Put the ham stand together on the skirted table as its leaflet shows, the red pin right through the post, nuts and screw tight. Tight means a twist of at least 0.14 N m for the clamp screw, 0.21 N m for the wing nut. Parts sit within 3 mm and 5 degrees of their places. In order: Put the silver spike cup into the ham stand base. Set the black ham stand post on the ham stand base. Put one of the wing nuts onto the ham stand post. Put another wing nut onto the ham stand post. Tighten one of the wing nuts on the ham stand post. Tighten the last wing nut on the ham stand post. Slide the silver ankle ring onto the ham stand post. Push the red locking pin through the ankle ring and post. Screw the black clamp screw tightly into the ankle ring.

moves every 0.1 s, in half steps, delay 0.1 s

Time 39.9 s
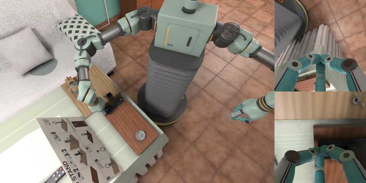C561 R440714339510599507597489521000t500495645i507503646m492503645e425644404 L613674314480598505565517426000t500508646i506497647m493497647e679639349

hold
Rt500502499i494499497m505498497
Rt500501500i499500500m501500500
Rt500499500i501500500m499501500
Rt500497500i502501500m498501500
R501498502t500496500i503502500m497502500
Rt500494501i505503500m495503500
Rt500494501i504503500
Rt500495501i503503500m498502501
hold
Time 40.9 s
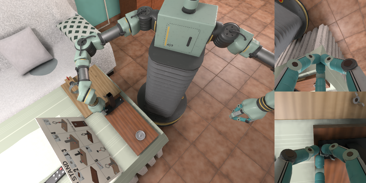C561 R440714339510599507597489521010t500488646i512506646m487506646e425644404 L613674314480598505565517426000t500508646i506497647m493497647e680639349

hold
Rt500499500
hold
Lm504503497
hold
Li496502497
hold
R500494502t500499500i501501500m499501500 Lt500497498
R488474507498494501500 Lm504503498
R473450516494486500500
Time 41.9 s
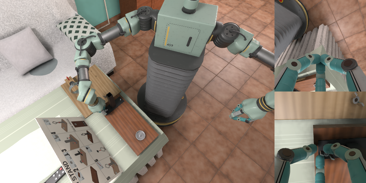C561 R440714339510599507597489521015t500484646i514508646m486507647e425644404 L613674314480598505565517426000t500508646i507497646m493497646e680639349

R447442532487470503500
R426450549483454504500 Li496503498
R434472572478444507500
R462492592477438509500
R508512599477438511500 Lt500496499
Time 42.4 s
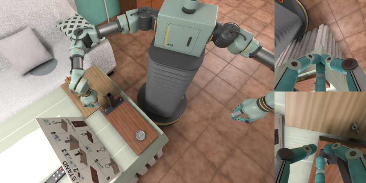C561 R430705345507600500591494542016t500484646i514508646m486508647e420639415 L613673314480598505565517426000t500509646i507497646m493497646e680639349

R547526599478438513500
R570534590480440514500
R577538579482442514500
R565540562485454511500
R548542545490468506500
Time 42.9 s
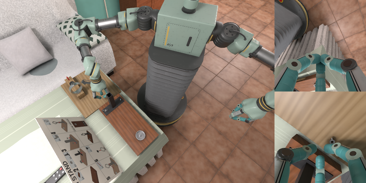C561 R438711364500599486562511578016t500484646i514508646m486508647e416639437 L613673314480598505565517426000t500508647i507497647m493497647e679639349

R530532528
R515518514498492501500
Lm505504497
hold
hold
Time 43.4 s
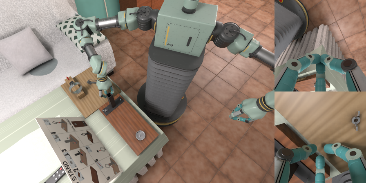C561 R443716369499598482553515584016t500484646i514508646m486508647e416641441 L613673314480598505565517426000t500508647i507497647m493497647e679639349

hold
R484486531507498514500
R466478561513496528500
R450478591520494544500
R443488601522492551500 Li495503497
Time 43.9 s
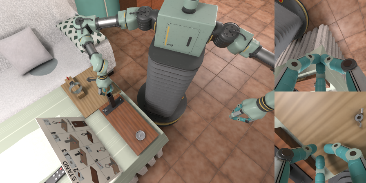C561 R441715372494599485551516585016t500484646i514508646m486508647e416640443 L613674314480598505565517426000t500508647i507497647m493497646e679639349

R448506592522494545500
R459518570516494533500
R475518543512498519500
R488512522506498510500
hold
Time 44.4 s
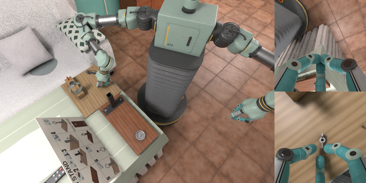C561 R431716389467594497542517589017t500484646i514508646m486508647e416638448 L613673314480598505565517426000t500508647i507497647m493497646e679639349

hold
R501498502
hold
R501504502
R500514502501498502500
R500522502
